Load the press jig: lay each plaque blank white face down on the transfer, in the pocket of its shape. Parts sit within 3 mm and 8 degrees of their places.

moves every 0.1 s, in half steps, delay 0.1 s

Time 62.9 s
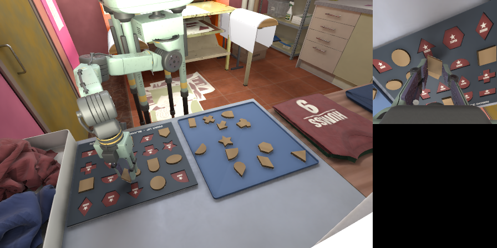C540 R441622335501600501400501508032e412571419

R396506428497522501500
R409512438498520503500
R425518447498516503500
R452520464498510503500
R477522479499506502500
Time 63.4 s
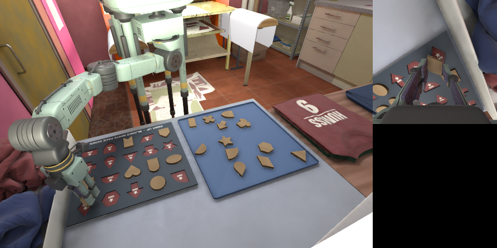C540 R418625320501600501403501525032e422576409

R495514490
hold
hold
hold
R503508499
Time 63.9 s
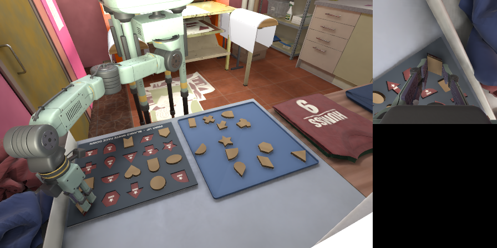C540 R417627319500600500403500526032e424577408

R503514499
R501516498
R500512500
R500508500
hold
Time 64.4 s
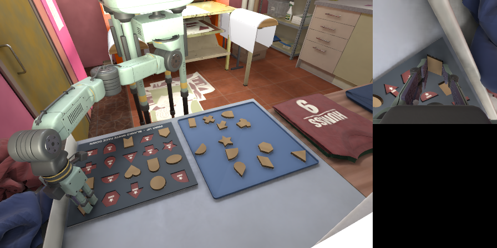C540 R417630319500600500403500526032e423578408

hold
R500502500500500500510
R500502500500500500505
hold
hold
R500498500
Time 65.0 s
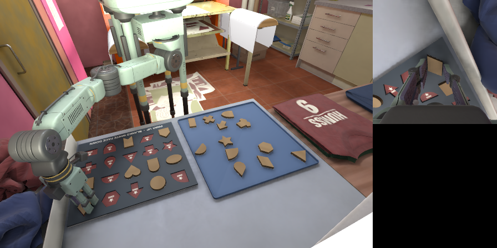C540 R417630319500600500403500526037e423579408

R500488500
R501476498500500500513
R509472501
R520474505e496478507
R548476513
